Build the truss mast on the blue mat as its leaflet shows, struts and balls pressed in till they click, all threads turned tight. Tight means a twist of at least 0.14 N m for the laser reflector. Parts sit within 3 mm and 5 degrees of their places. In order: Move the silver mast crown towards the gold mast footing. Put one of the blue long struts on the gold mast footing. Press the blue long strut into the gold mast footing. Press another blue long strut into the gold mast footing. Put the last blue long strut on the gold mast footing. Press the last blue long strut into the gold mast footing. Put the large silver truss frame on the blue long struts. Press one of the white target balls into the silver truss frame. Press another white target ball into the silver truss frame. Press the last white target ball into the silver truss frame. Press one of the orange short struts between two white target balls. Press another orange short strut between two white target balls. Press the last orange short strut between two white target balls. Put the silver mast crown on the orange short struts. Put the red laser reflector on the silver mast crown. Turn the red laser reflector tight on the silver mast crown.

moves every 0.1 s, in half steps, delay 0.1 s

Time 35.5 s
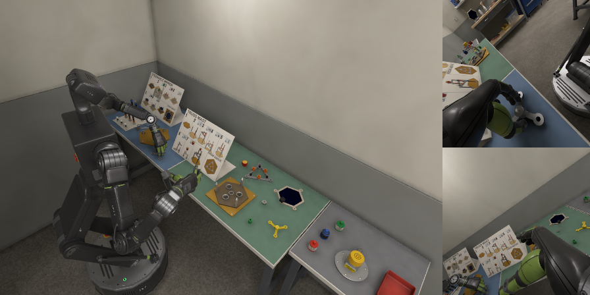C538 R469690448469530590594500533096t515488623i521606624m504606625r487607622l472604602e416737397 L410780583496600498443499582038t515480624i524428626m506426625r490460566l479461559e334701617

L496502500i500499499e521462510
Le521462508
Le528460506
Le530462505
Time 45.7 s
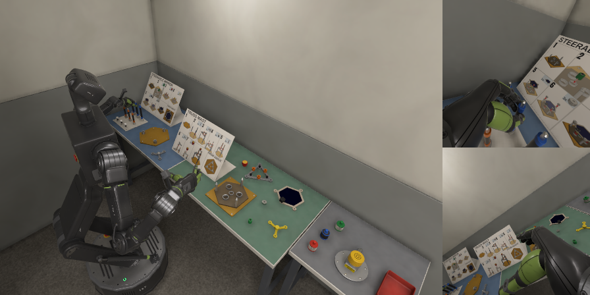C538 R469690448469530590594500533096t515488623i521606624m504606625r487607622l472604602e416737397 L349757692564567539552500415009t515467625i523441625m506443626r490460565l479461558e297733585

L502480500r500500497l501499497e487484507
L502462500t500492498r500500497e477468514
L502454498r500500497l500500498e470458518
L502452498r500500497l500500498e470456518
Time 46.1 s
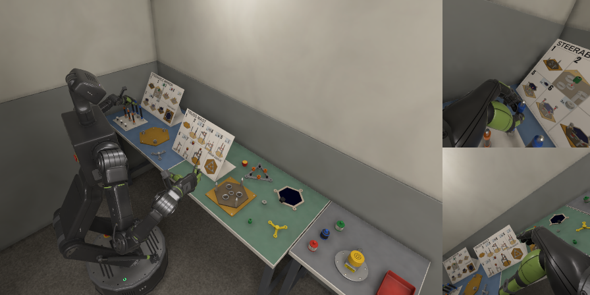C538 R469690448469530590594500533096t515488623i521606624m504606625r487607622l472604602e416737397 L348750692563567539553500415009t515466625i523441625m507444626r490460561l479460555e292727587

L502454498e472454518
L502458498e477456516
L502472498r500499498l500499498e485470509
hold
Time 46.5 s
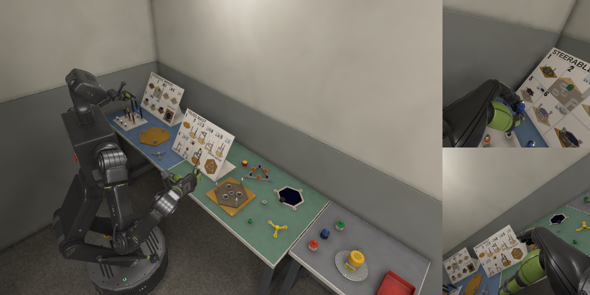C538 R469689448469530590594500533096t515488623i521606624m504606625r487607622l472604602e416737397 L348742692563567539553500415009t515466625i523441625m507444626r490459558l479460553e288719590

L502498500
Lr499499499
hold
Le487476507
Le479454512
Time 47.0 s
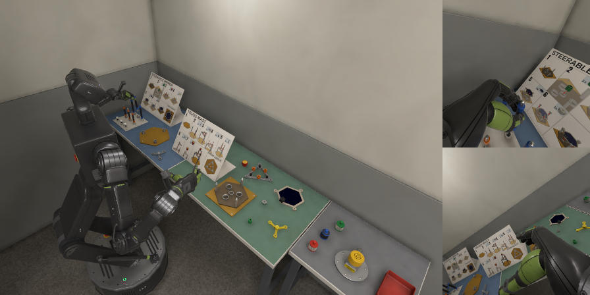C538 R469690448469530590594500533096t515488623i521606624m504606625r487607622l472604602e416737397 L349742692564567539553499415009t515466625i523441625m507444626r490458557l479459552e287717590

L502500498e479442516
L504500498e483442517
Le487444515
L504498498e491450513
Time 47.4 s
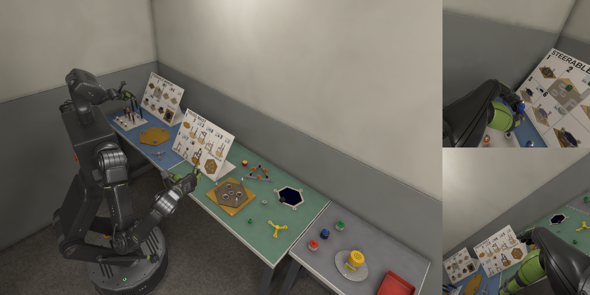C538 R469690448469530590594500533096t515488623i521606624m504606625r487607622l472604602e416737397 L348742692563567539553500415009t515466625i523441625m507444626r490458557l478459552e283705594

Le497452516
L504500498e499450516
Le501454514
L504500500498502500500e503464512
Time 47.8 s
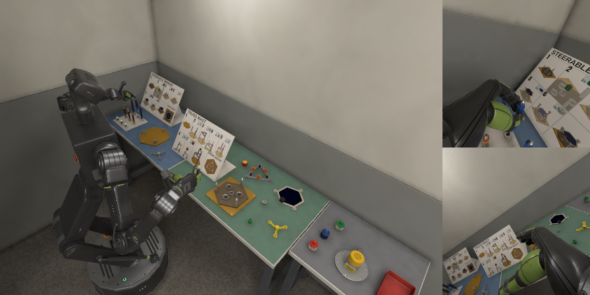C538 R469690448469530590594500533096t515488623i521606624m504606625r487607622l472604602e416737397 L348742692563567539553500415009t515466625i523441625m507444626r490458557l478459552e282694597

L504500500e503466510
L502500498e505470510
Le503468508
L502500498e505476508
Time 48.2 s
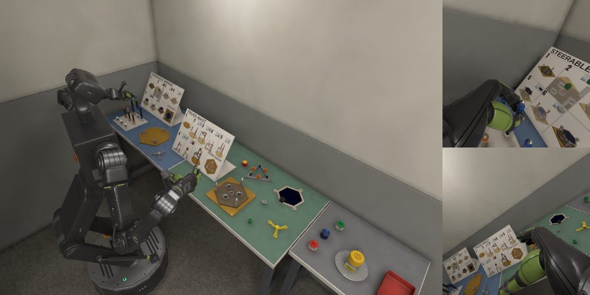C538 R469690448469530590594500533096t515488623i521606624m504606625r487607622l472604602e416737397 L348742692564567539552499415009t515466625i523441625m507444626r490458557l478459552e283687599

Le505478508
L502498500e503476506
L502500498e505478508
L502500498e505484506
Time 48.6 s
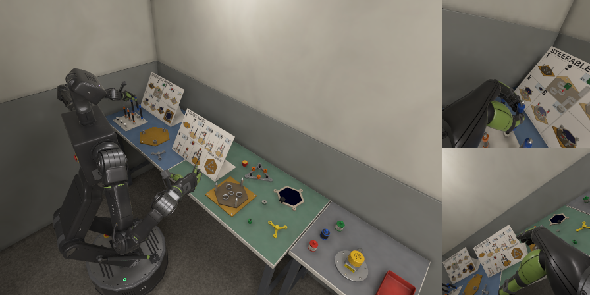C538 R469690448469530590594500533096t515488623i521606624m504606625r487607622l472604602e416737397 L348742692564567539552500415009t515466625i523441625m507444626r490458557l478459552e284683600

Le503486506
hold
Re500500498 L502500498e506486504
L502500498e508484505
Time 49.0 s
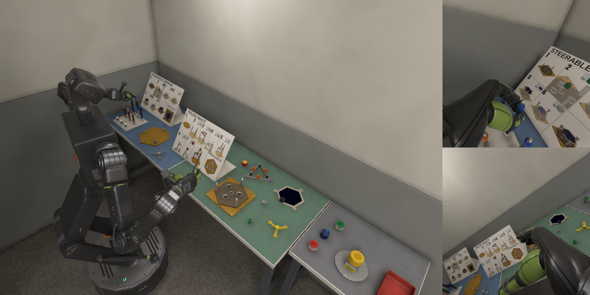C538 R469690448469530590594500533096t515488623i521606624m504606625r487607622l472604602e416737397 L348742692563567539553500415009t515466625i523441625m507444626r490458557l478459552e285680601

Re498498498 Le508484505
L500498500
Re500500496 Le506488504
Re506504502 L500498500500498498500
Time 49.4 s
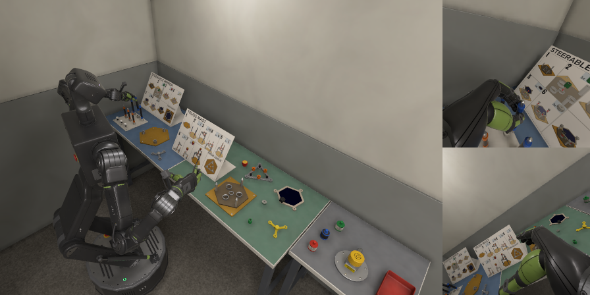C538 R469690448469530590594500533096t515488623i521606624m504606625r487607622l472604602e416737397 L348742692563567539552500415009t515466625i523441625m507444626r490458557l478459552e287677602

Re506504504 Le508484505
hold
L500500498e506486502
L500498498e510482505
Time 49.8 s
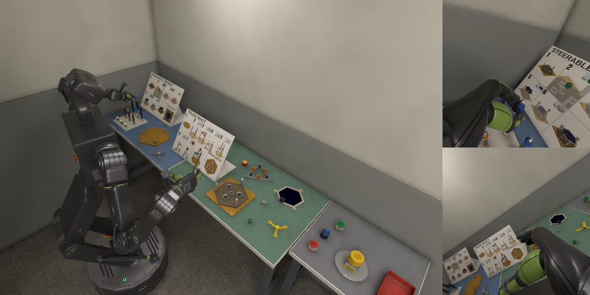C538 R469690448469530590594500533096t515488623i521606624m504606625r487607622l472604602e416737397 L349742692564566539553500415009t515466625i523441625m507444626r490458557l478459552e288675603

Le510480505
L502500498
L522498504500502500500
L545498510500504500500
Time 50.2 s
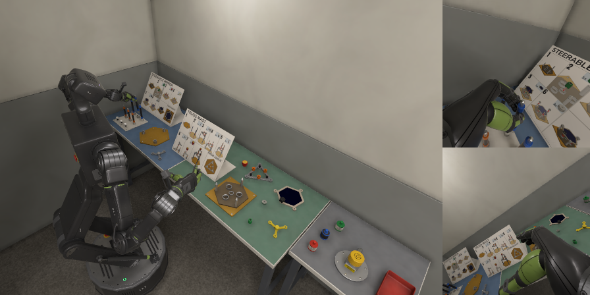C538 R469690448469530590594500533096t515488623i521606624m504606625r487607622l472604602e416737397 L350742692564566539552500415009t515466625i523441625m507444626r490458557l478459552e290673604

L571500514498506500500
L589498516500508500500
L598496506500510500500
L599496488500510500500
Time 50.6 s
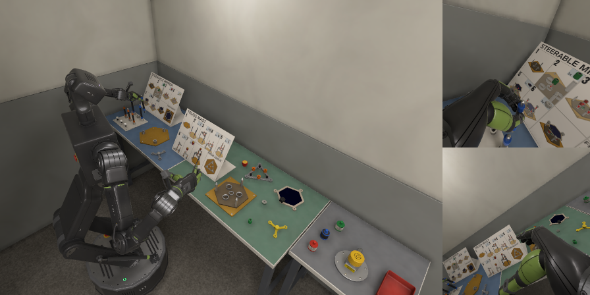C538 R469690448469530590594500533096t515488623i521606624m504606625r487607622l472604602e416737397 L365742695566567535548499412009t515466625i523441625m507444626r490458557l478459552e296683609

L590496461502510500500
L577496438502508500500
L565494423500508500500
L557496414500510500500
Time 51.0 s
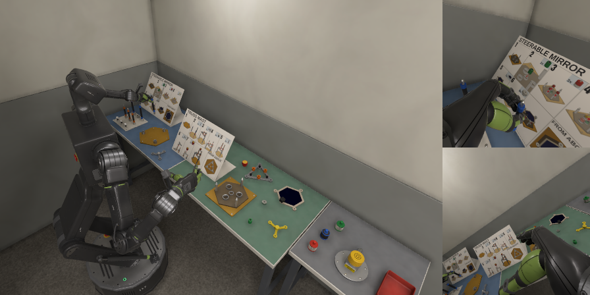C538 R469690448469530590594500533096t515488623i521606624m504606625r487607622l472604602e416737397 L385742683568567530541499409009t515466625i523441625m507444626r490458557l478459552e300688611

L552498412500510500500
L554498412500510500500
L554496412500510500500
L554496412500510498500
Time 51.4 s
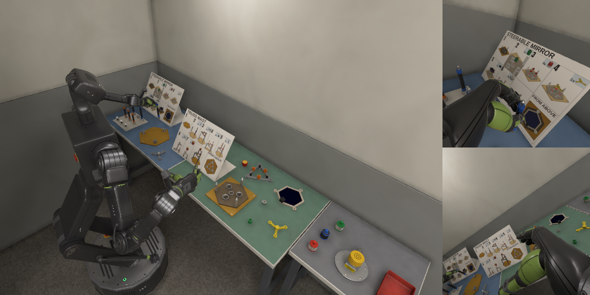C538 R469690448469530590594500533096t515488623i521606624m504606625r487607622l472604602e416737397 L397742664570567526535500406009t515466625i523441625m507444626r490458557l478459552e302690611

L551498420500510498500
L546502428500508500500
L530516448500506500500
L516530473
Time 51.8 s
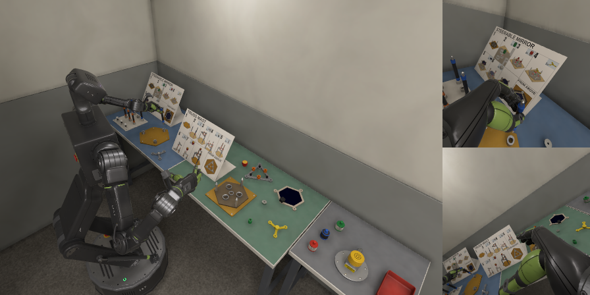C538 R469690448469530590594500533096t515488623i521606624m504606625r487607622l472604602e416737397 L406743650571567522530500404009t515466625i523441625m507444626r490458557l478459552e306696612

L505526492
L500510498
hold
hold
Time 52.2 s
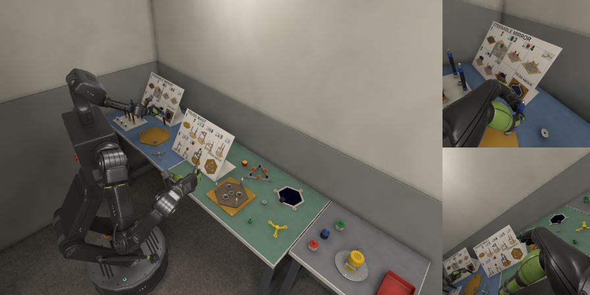C538 R469690448469530590594500533096t515488623i521606624m504606625r487607622l472604602e416737397 L407747648572566521529500404009t515466625i523441625m507444626r490458557l478459552e307698612

hold
hold
hold
L498498502
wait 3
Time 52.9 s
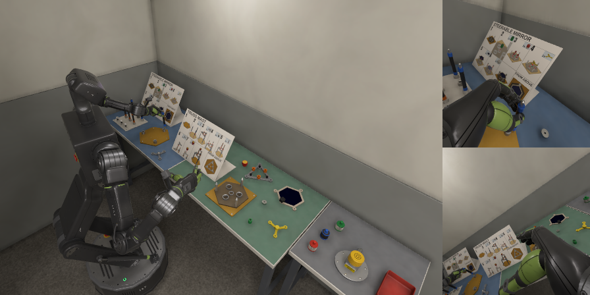C538 R469690448469530590594500533096t515488623i521606624m504606625r487607622l472604602e416737397 L407747648572566521529500404009t515466625i523441625m507444626r490458557l478459552e307698612

L496502502498500506500
L492504503497500510500
L494506503
L498508502500500502500
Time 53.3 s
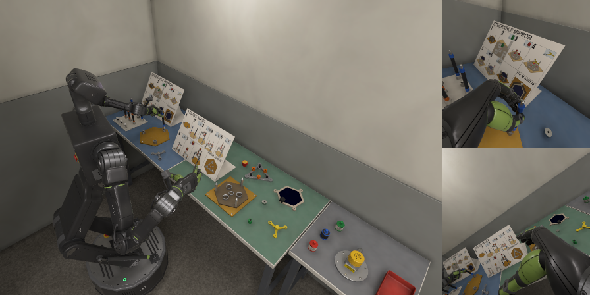C538 R469690448469530590594500533096t515488623i521606624m504606625r487607622l472604602e416737397 L406748649569570520529500404009t515466625i523441625m507444626r490458557l478459552e307698612

L500514500
L500520500
L500524500
L498528498t498492497i500503499r500499500
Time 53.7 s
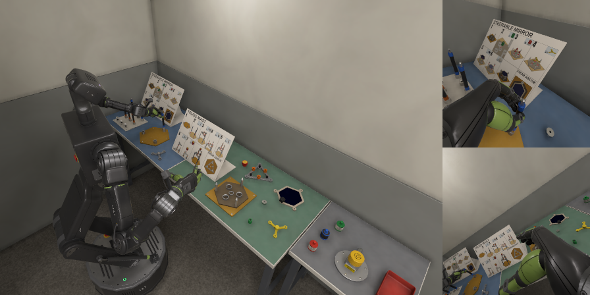C538 R469690448469530590594500533096t515488623i521606624m504606625r487607622l472604602e416737397 L406751649569570521529500404008t516466625i523441625m507444625r490458557l478459552e308699612

L498520500
L500512500
hold
hold
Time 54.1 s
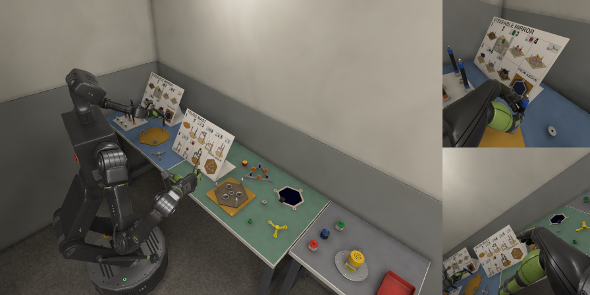C538 R469690448469530590594500533096t515488623i521606624m504606625r487607622l472604602e416737397 L406754649569570521529500404006t515464623i524441626m507445625r490458557l478459552e308700612

L500492498t499495499i499505498m499503499
L500476500t500498500i499504499
L500466500t501500501i499500500r500500501l500500501
L500468500t501500500i500499500
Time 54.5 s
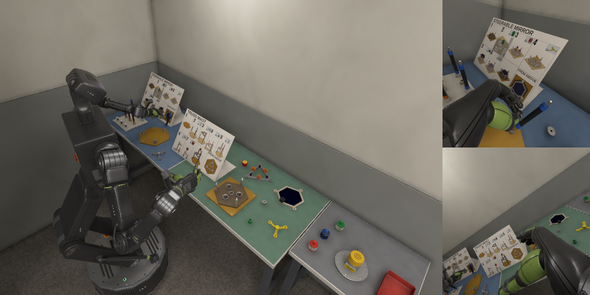C538 R469690448469530590594500533096t515488623i521606624m504606625r487607622l472604602e416737397 L406750649569570520529500404000t514460623i523445624m506448624r490458558l478459552e307699612

L500480500t501500502i501502501m501502501r500502508l501502507
Lt500499501i501502501r500502508l501502507
Li500503501
hold
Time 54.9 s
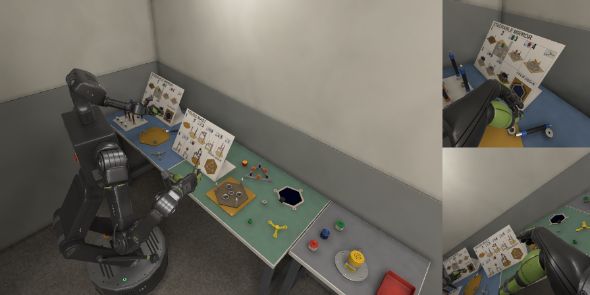C538 R469690448469530590594500533096t515488623i521606624m504606625r487607622l472604602e416737397 L406748649568570520529500404000t515460624i524446625m507449626r490460566l479461559e307698612

Lt500495498i499502499m499503498r500500499l500500499
Lt501492498i499503499m499504498r500500497l500500497
Li500502499l501500497
Lt500497499i500501499m500502499r500500497l501500497
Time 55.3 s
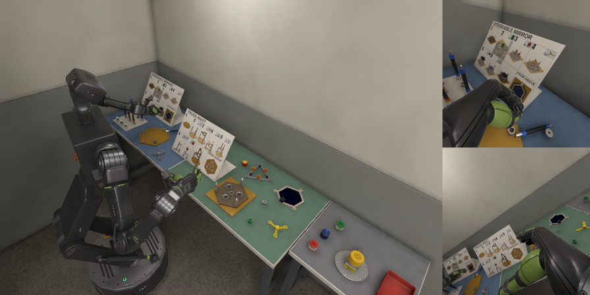C538 R469690448469530590594500533096t515488623i521606624m504606625r487607622l472604602e416737397 L406748649569570520529500404000t515457624i523448625m506450625r490460563l479461557e307698612

Li500501499r500500497l500499498e496512496
Li500501500m500502499r500499498e495528490
Ll500499499e495534488
L498498502e493536485
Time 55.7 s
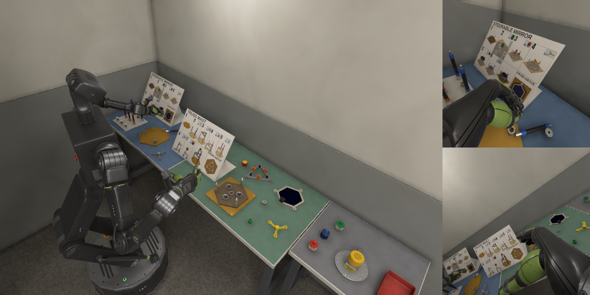C538 R469690448469530590594500533096t515488623i521606624m504606625r487607622l472604602e416737397 L406748649569570520529500404000t515458624i524448625m506450625r490459561l479460555e306702610

Le494544481
L498498502e496550478
Le498556474
L498498500e501562468
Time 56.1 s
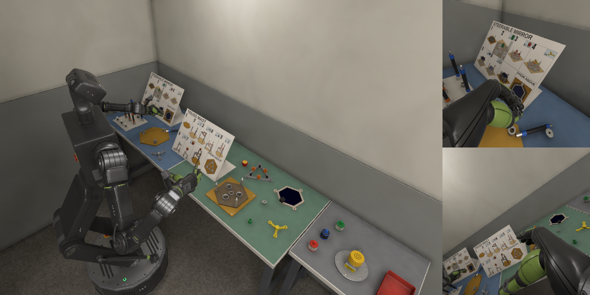C538 R469690448469530590594500533096t515488623i521606624m504606625r487607622l472604602e416737397 L406748649569570520528500404000t515458624i524448625m506450625r490459561l479460555e305713606

L498498500e505566464
L498498502500498500500e511570459
Le518572455
Le524572452
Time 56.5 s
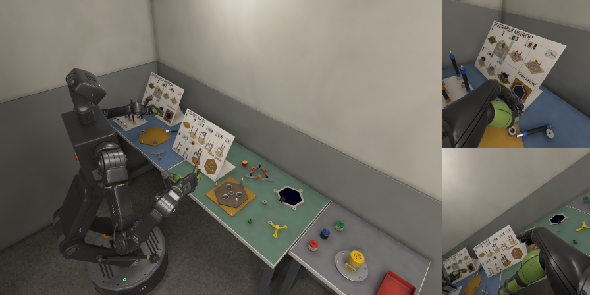C538 R469690448469530590594500533096t515488623i521606624m504606625r487607622l472604602e416737397 L406747649568570520529499404000t515458624i524448625m506450625r490459561l479460555e307727597

L498500500e531572446
Le537568443
L498500502e545564444
Le551560442
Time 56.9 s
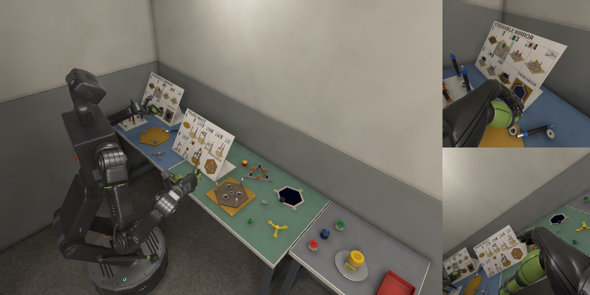C538 R469690448469530590594500533096t515488623i521606624m504606625r487607622l472604602e416737397 L406748649568570520528499404000t515458624i524448625m506450625r490459561l479460555e315741585

Le557554441
Le563546441
L498500500e567540441
Le573534442
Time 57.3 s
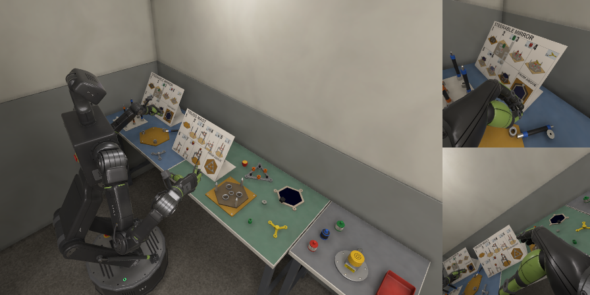C538 R469690448469530590594500533096t515488623i521606624m504606625r487607622l472604602e416737397 L406748649569570520528499404000t515458624i524448625m506450625r490459561l479460555e328752573

Le571526448
hold
hold
L498500502
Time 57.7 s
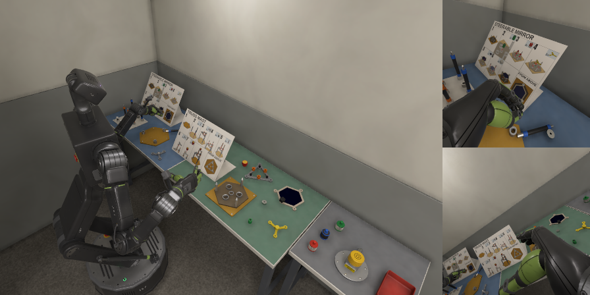C538 R469690448469530590594500533096t515488623i521606624m504606625r487607622l472604602e416737397 L406748649569570520528500404000t515458624i524448625m506450625r490459561l479460555e337755566

hold
hold
L510506503495500508500t500498499i500500499m500501499
L524516506491500517500t500504500i500495500m500495500r500500502l500500502
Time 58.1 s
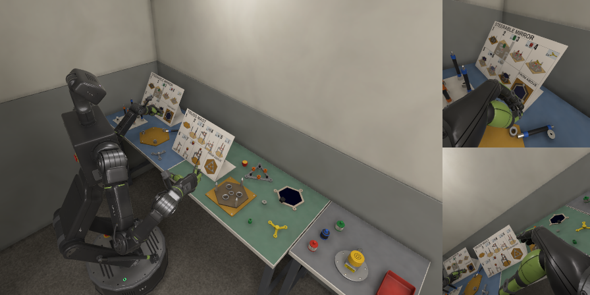C538 R469690448469530590594500533096t515488623i521606624m504606625r487607622l472604602e416737397 L406748649567572519529499404000t515458624i524448625m506450625r490459561l479460555e338755567

L535522509488502527500t500511501i501489501m500488501r500501503l500501503
L539526511485504531500t500514501i500487501m500488500r500502503l501502503
L541528511485504533500m500488500r500501503l501501503
L541528509485504533500l500500502
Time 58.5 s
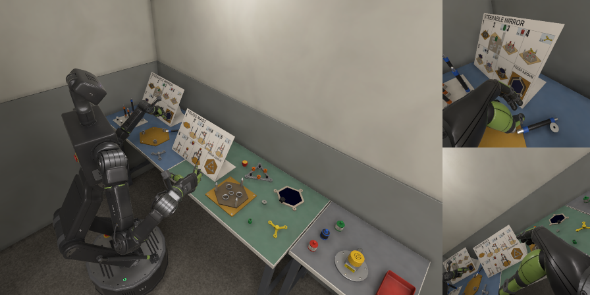C538 R469690448469530590594500533096t515488623i521606624m504606625r487607622l472604602e416737397 L415756651547588509527495404022t515472624i524434626m506435625r490461565l479462559e348750576

L541528509483504533500
L541528509483504535500m500499500
L543528510485504535500
L544530508485504533500
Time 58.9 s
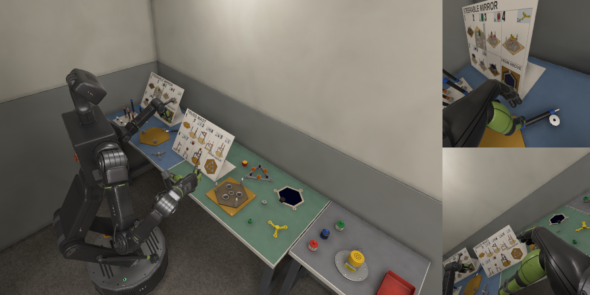C538 R469690448469530590594500533096t515488623i521606624m504606625r487607622l472604602e416737397 L422762653526596498527491404024t515473624i524434626m506433625r490460566l479461559e361741584

L542530507485502533500
L541528509485502531500
L535524509488502527500
L528520504490502521500
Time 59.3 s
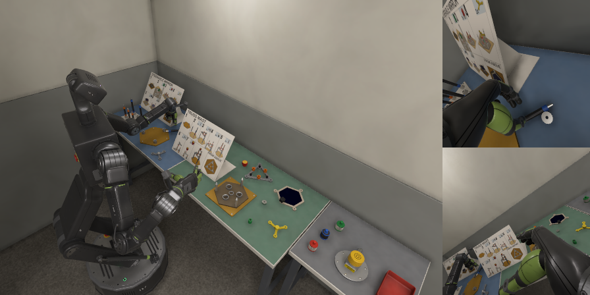C538 R469690448469530590594501533096t515488623i521606624m504606625r487607622l472604602e416737397 L430768654504599488528487405024t515473624i524434626m506433625r490460566l479461560e376729589

L512510503495502512500
L502502500
hold
L496498500500500500500
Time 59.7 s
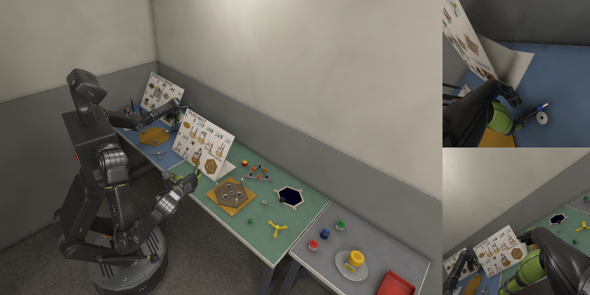C538 R469690448469530590594500533096t515488623i521606624m504606625r487607622l472604602e416737397 L431770654498599485528486405024t515473624i524434626m506433625r490460566l479461560e379725589

hold
L498502500
L498512498500502498500
L497526494
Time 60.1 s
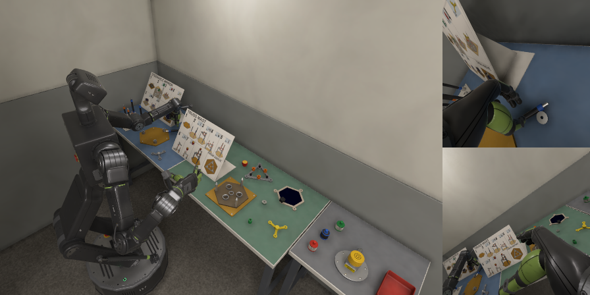C538 R469690448468530590594501533096t515488623i521606624m504606625r487607622l472604602e416737397 L431771654498599485527486405024t515473624i524434626m506433625r490460566l479461560e379725589

L495530492500504498500
L497528494
L496524496
L498522498
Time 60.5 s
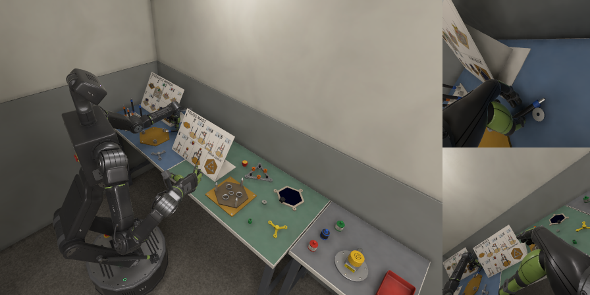C538 R469690448469530590594500533096t515488623i521606624m504606625r487607622l472604602e416737397 L431778653498599485525486404024t515473624i524434626m506433625r490460566l479461560e378728587

L498520498
L498518498
L496512498
Li500499500
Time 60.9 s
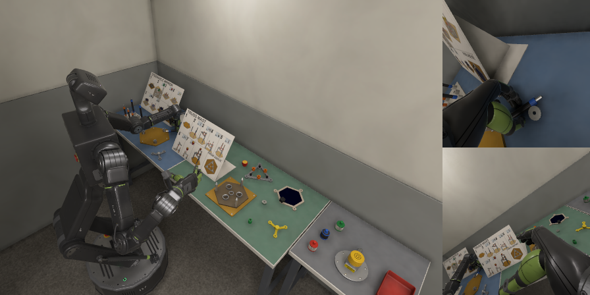C538 R469690448468530590594500533096t515488623i521606624m504606625r487607622l472604602e416737397 L431781652499599486526486404024t515473624i524434625m506433625r490460566l479461560e378729587

hold
L498504500500500500500
hold
Lt500495500i500504500m500505500
hold
Lt500495500i500504500m500505500
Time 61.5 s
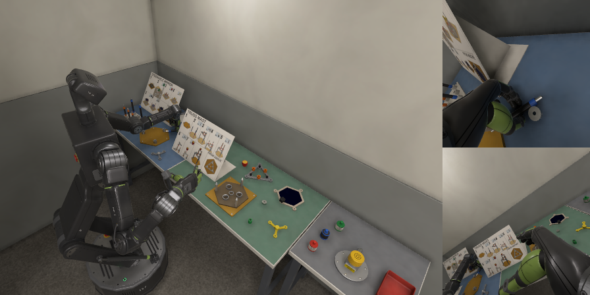C538 R469690448468530590594500533096t515488623i521606624m504606625r487607622l472604602e416737397 L431781652499599486526487404018t516469625i524436626m506437625r490460566l479461560e378729587

Lt499495500i500505500m500505500
Lt499495500i500506500m500505500
Lt500495500i500506500m500505500
Lt500501500i500507500m500500499
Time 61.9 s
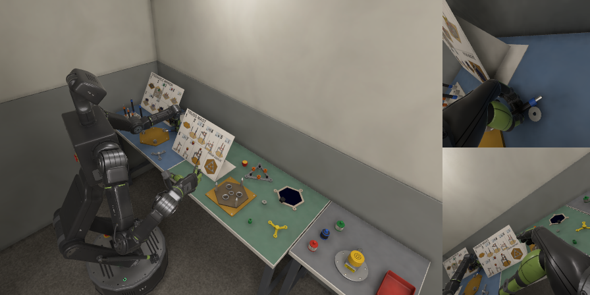C538 R469690448468530590594500533096t515488623i521606624m504606625r487607622l472604602e416737397 L431781653499599486526487404011t515466625i524440626m506441626r490460566l479461560e378729587

Lt500496499i500502499m500502499
Lt501491497i499503498m500503498r500499498l500499498
Lr500500497l501500497
Li499504499m500504499r500500497l501500497
